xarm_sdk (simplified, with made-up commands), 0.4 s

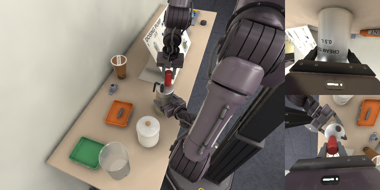R 316 24 251, 0 -1 -100, 93 36 0, 33. L 324 43 97, 83 -49 -27, 51 86 0, 89. Base. Camera 105 589 853, 34 -53 -78, -87 -50 -4
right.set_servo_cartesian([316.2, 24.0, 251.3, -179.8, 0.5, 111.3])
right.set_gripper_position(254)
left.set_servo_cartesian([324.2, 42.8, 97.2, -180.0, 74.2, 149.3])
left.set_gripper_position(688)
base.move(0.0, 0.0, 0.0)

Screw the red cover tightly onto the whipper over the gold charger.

right.set_servo_cartesian([316.6, 24.1, 250.7, -179.8, 0.7, 60.4])
right.set_gripper_position(178)
left.set_servo_cartesian([324.2, 42.6, 96.6, -179.8, 74.1, 149.4])
left.set_gripper_position(611)
base.move(-0.1, -0.1, 0.0)
